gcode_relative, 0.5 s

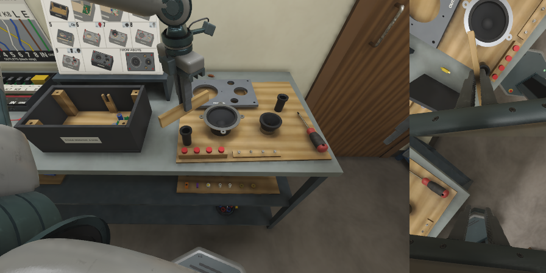R 531 -318 979, 0 0 -100, -64 -77 0, 32. L 508 228 962, 0 -1 -100, -46 -89 1, 11. Base. Camera 128 26 1322, 60 22 -77, 34 -94 0

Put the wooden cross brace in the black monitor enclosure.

T1 G91 G1 X0.0 Y0.3 Z0.1
T2 G91 G1 X-24.8 Y117.1 Z19.2 A0.0 B-0.1 C16.4 S0.3
